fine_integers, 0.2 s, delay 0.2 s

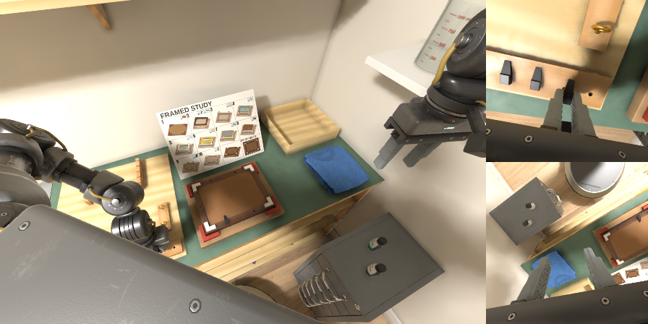R 450 -170 462, 0 0 -100, -42 91 0, 50. L 201 353 54, 0 -1 -100, 65 -76 0, 13. Base. Head 20 52. Camera 120 26 768, 58 21 -79, 34 -94 0
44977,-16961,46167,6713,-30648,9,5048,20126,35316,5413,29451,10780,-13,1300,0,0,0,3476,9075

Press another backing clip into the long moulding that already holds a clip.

45008,-17029,46146,6713,-30647,2,5048,25016,30211,9631,29409,10985,-13,0,-2,0,-2,3465,9074
